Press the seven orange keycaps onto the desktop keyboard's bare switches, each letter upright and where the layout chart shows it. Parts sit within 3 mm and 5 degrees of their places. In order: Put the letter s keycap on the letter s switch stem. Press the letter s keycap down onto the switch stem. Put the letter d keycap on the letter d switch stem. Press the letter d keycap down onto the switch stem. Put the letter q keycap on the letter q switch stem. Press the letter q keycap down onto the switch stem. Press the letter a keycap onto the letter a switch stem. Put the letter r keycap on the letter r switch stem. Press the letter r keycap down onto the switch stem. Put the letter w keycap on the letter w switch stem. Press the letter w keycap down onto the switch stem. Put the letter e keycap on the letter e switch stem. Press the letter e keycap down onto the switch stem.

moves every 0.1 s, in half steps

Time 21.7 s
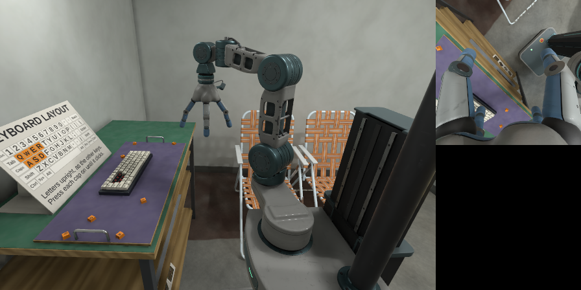C526 R493574458500600500505500400161t500407658i593500658m500593658r407500658e546518412

hold
B498500496
B491500486
B482500471
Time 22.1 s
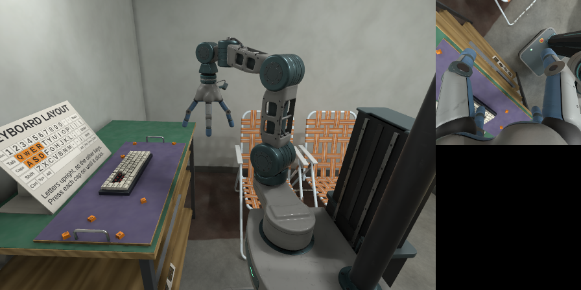C526 R497574460500600500503500400161t500407658i593500658m500593658r407500658e549518412

R506500502 B474501456
B468502444
B462502436
B458503432
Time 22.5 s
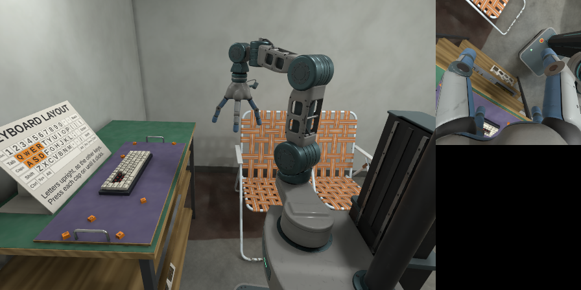C526 R524574470500600500488500401161t500407658i593500658m500593658r407500658e569518415

B456503428
R502500500 B455503429
B457503432
B461502437
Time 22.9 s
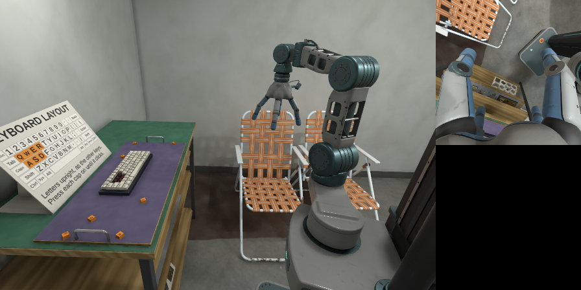C526 R572574476500600500464500407161t500407658i593500658m500593658r407500658e598518413

B466502446
B472501456
B480501468
R496498500 B489501483
